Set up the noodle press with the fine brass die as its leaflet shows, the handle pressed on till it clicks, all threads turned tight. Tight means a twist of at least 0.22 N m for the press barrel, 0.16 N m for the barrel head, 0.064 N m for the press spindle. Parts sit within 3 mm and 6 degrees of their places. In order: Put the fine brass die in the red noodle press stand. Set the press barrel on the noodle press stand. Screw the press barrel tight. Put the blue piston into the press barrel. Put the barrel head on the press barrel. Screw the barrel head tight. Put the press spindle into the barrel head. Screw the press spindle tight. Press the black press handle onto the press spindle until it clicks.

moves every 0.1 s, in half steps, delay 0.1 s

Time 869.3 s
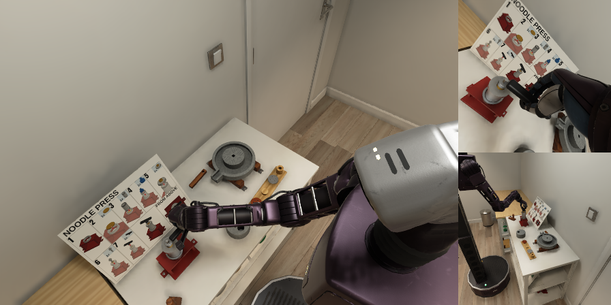C554 R440716335500600500421500561014t513525604i520552605m506552605r492535547l482535543e526681330

B512539483
B509531486
B506523490
B503513494
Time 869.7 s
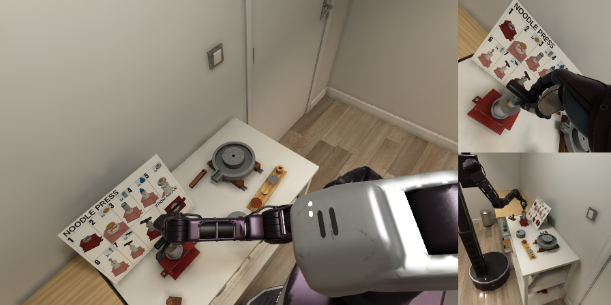C554 R430717329500600500424500565014t513525604i520552605m506552605r492535547l482535543e516681320

hold
hold
hold
hold
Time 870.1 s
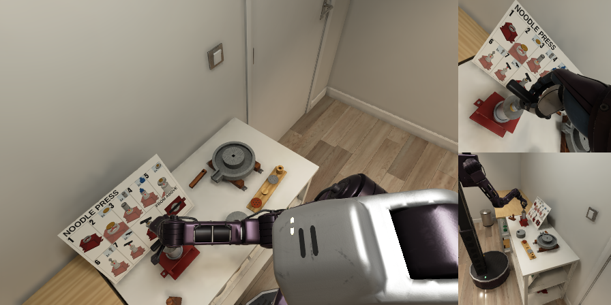C554 R429716328500600500424500566014t513525604i520552605m506552605r492535547l482535543e514681318

hold
hold
hold
hold
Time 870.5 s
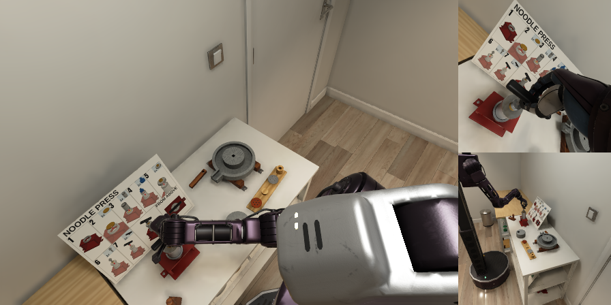C554 R429717329500600500424500566014t513525604i520552605m506552605r492535547l482535543e514681318

R498506496502500502500
R495514492502498502500
R495516492
R497512494
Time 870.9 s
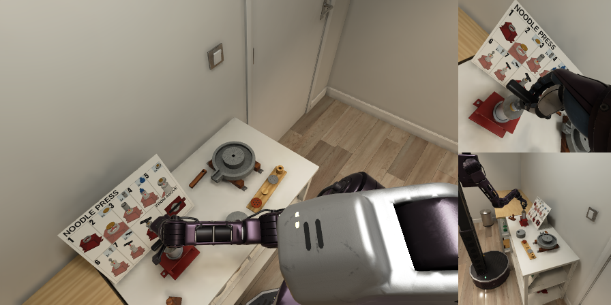C554 R428718328499600501424499565014t513525604i520552605m506552605r492535547l482535543e514681317

R500508498500500502500
R500508498
R502510500
R500512498
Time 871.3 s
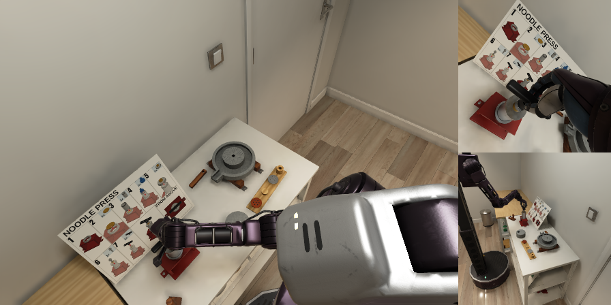C554 R428720328498600501424498565014t513525604i520552605m506552605r492535547l482535543e515681317

R500512498
R500510498
R500508498
hold
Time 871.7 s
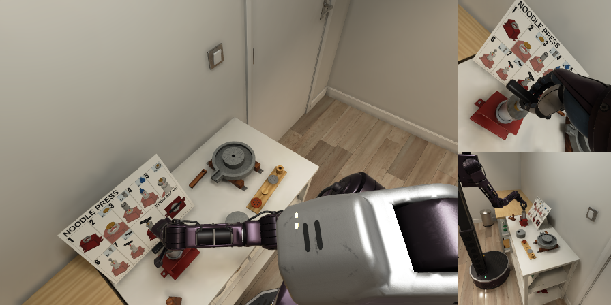C554 R428722328498600501424498565014t513525604i520552605m506552605r492535547l482535543e515681317

hold
R500506498t503531486i498485494m498483492r500501500
R500508498t504534483i498483493m498482491
R500512498
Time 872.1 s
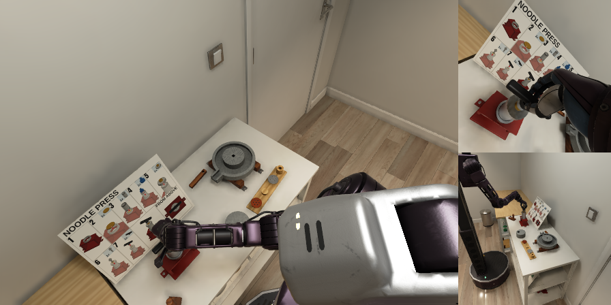C554 R428722328498600501424498565014t513525604i520552605m504552605r492536547l482535543e515681317

R502516498
R500518498t504535482i496484493m497482491
R500522496t503535482
R500526496
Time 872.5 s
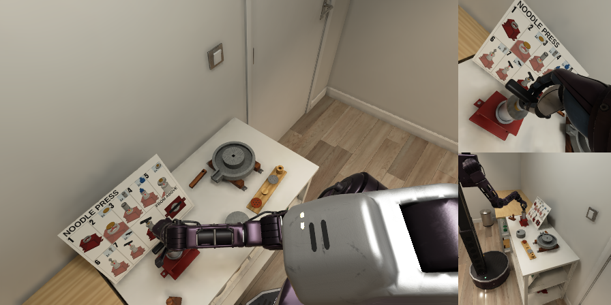C554 R428723328497600501424497565014t514525604i522551605m507551604r492536547l482535543e515681317

R502528498
R504528500
hold
hold
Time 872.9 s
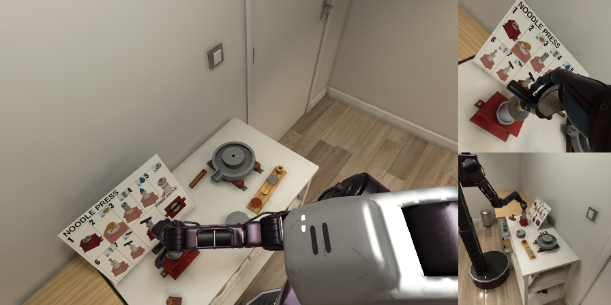C554 R428723328497600501424497565013t512525604i521551605m502551604r492536547l482535543e514681316

R504516498500506496500
R504508500498512496500
R504502500498516498500e495500494
R504496498500518498500e494496500
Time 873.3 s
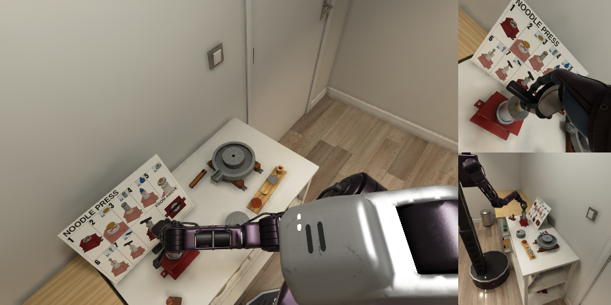C554 R428723328498600500427498568014t511525604i521551604m502551604r492536547l482535543e514681316

R504492498502516498500
R504490498500512500500e492494505
R504490498500508500500e495496508
hold
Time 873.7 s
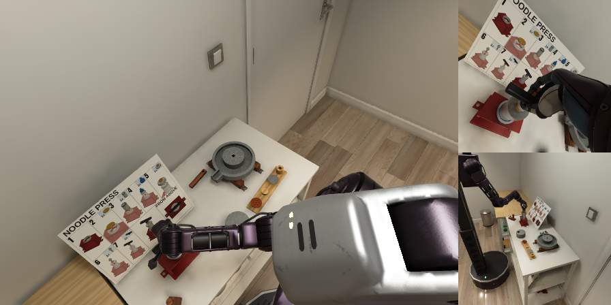C554 R428722328499600501433499574014t510525604i522550604m502552605r492536547l482535543e513681316

hold
Rt509536482i496486494m502480489
hold
R504494498t504519493i498493497m501489495
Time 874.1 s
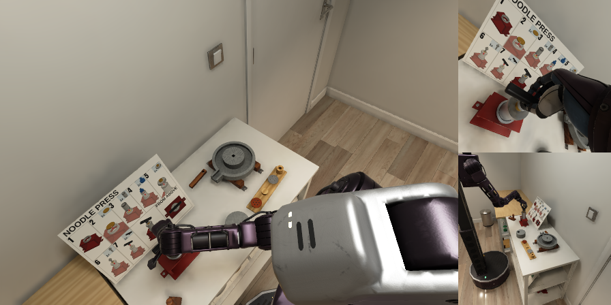C554 R428722328499600501434499575014t510525604i521551605m505553606r492536547l482535543e513680316

R502498498t499499500i501499500m497498500
R502500498t499497500i501501500m497501500
Rt499496500i501503500m498503500
R502494500t500490500i500510500m498510499r500500501l500500501
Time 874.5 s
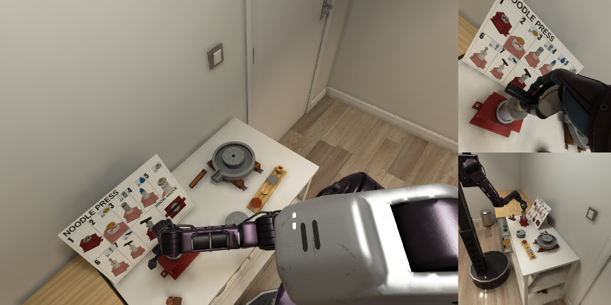C554 R428722328499600501434499575018t510523604i522553605m503555606r492536547l482535543e512680316

R502488498t501484500i501520500m500519499r500500503l500499503
R500472498t502491500i498512500m502511499r500498505
R500456498t502488500i498513500m503512500r500499503l501498504
R508444497501500508500t502494500i498506500m502505500r500498504l501499503e513508491
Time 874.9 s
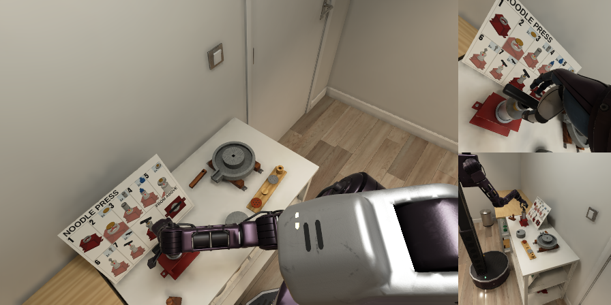C554 R428719328499600501434499575047t511510604i521569605m504570605r492535551l482534546e512680316

R525444494504500520500t501484500i499516500m501515500l500500502e543520488
R539446489507500531500t501484499i499515499m501515500r500499503l500500501e569528490
R545446490509500537500l500500501e576526498
R545446488509500539500i500504499l500500501e576524498
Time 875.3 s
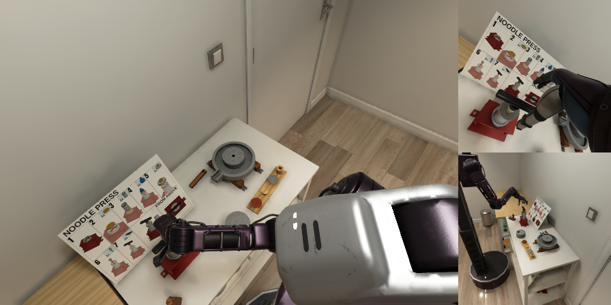C554 R432708327485599504435487575081t513492604i520587605m505587606r492534555l482533548e519683315

R543448488509500537500l500500501e576518498
R533460489508500529500
R517478493505500516500
hold
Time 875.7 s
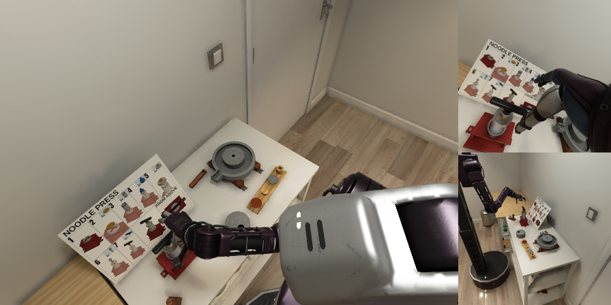C554 R439699325464593509440469574081t513490603i520589604m506589605r492534555l482533549e533687315

hold
hold
hold
hold
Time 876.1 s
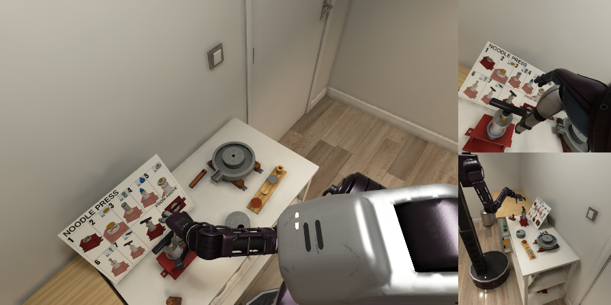C554 R439699325463592509440468573081t513490603i520589604m506589605r492534555l482533549e534687315

hold
hold
hold
hold
